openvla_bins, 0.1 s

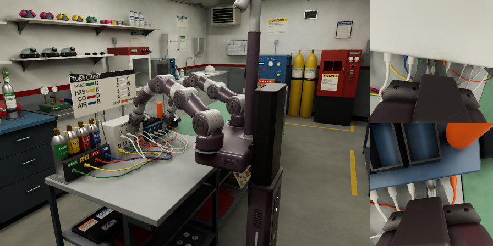R -142 37 1896, -31 80 52, 50 -32 80, 23. L -306 50 1610, -24 78 58, 49 -41 77, 23. Base. Camera 623, -2 -96 -28

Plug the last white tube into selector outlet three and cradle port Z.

129 126 126 129 127 129 80 129 126 126 129 127 128 80 128 128 128
